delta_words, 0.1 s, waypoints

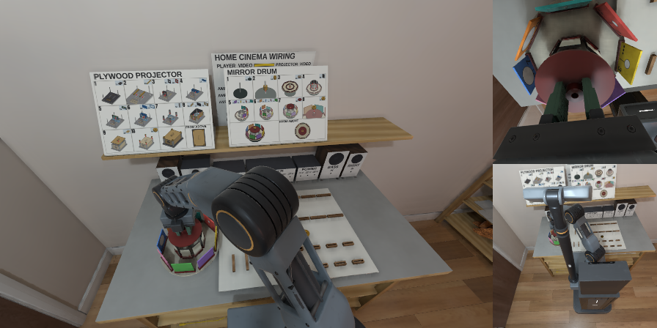R -213 576 357, 0 100 0, 99 0 11, 25. Base. Head -6 39. Camera 740, 0 63 78, 100 0 0

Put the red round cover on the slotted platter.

R down 2 cw 1 close 25 B501500500 E497501
